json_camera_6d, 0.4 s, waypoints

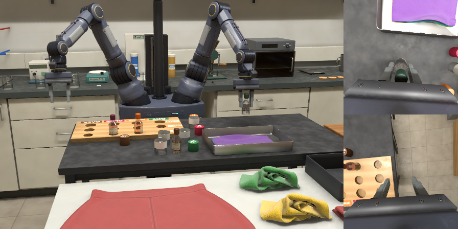R -489 -63 1591, 4 100 4, -99 4 -12, 59. L 350 -46 1710, 3 99 11, -99 5 -12, 39. Base. Camera 550, -1 -96 -28
{"right": {"position": [-0.489, -0.063, 1.591], "rotation": [0.126, 0.031, -0.992, -0.991, 0.045, -0.125], "gripper": 0.059}, "left": {"position": [0.350, -0.046, 1.710], "rotation": [0.129, 0.103, -0.986, -0.991, 0.046, -0.124], "gripper": 0.039}, "base": [0.000, 0.000, 0.000]}

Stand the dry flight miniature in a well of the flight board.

{"right": {"position": [-0.489, -0.063, 1.591], "rotation": [0.126, 0.031, -0.992, -0.991, 0.046, -0.125], "gripper": 0.059}, "left": {"position": [0.202, -0.050, 1.667], "rotation": [0.128, 0.105, -0.986, -0.991, 0.043, -0.124], "gripper": 0.035}, "base": [0.000, 0.000, 0.000]}
